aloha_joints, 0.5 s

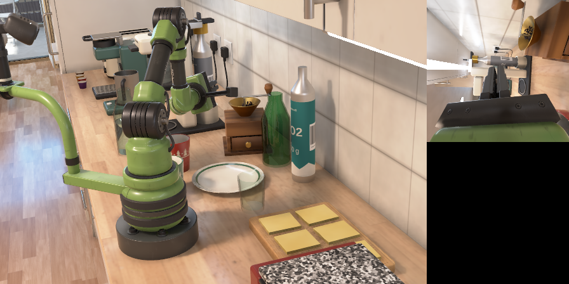R joints -13 46 132 38 -101 103, 405 71 227, 99 10 -7, -3 -31 -95, 3. Camera -893 -658 653, 81 46 -37, 47 -88 -7
[-0.225, 0.795, 2.302, 0.666, -1.760, 1.804, 0.04]

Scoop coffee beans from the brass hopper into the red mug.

[-0.107, 0.804, 2.306, 0.210, -1.777, 1.828, 0.00]
